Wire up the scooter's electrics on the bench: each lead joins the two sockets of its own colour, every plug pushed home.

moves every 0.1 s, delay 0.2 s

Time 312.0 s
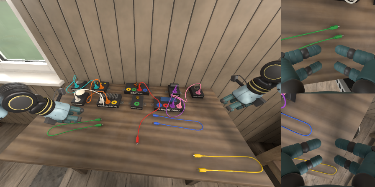C543 R600595334495598517596500527022t519481609i519519609m481519609r481481609e619571256 L423602322522592532598480492022t519519609i519481609m481481609r481519609e370549240

hold
hold
hold
L501501499
hold
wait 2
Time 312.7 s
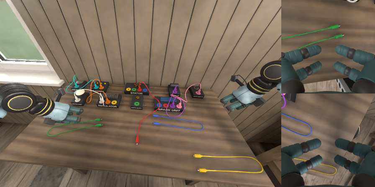C543 R600595333495598517596500527022t519481609i519519609m481519609r481481609e619571256 L423603321521593531598480492022t519519609i519481609m481481609r481519609e370549239

B500499500
B500494500
B500484500
B499471500
B499460500
B499451500
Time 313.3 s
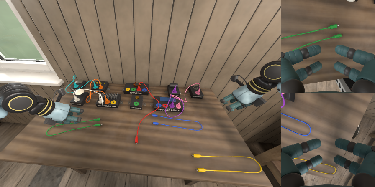C543 R600595333496598517596500527022t519481609i519519609m481519609r481481609e620571255 L423603321522593531598480492022t519519609i519481609m481481609r481519609e372549239

L502498499 B498445500
B498440500
B498437500
B498437500
B498440499
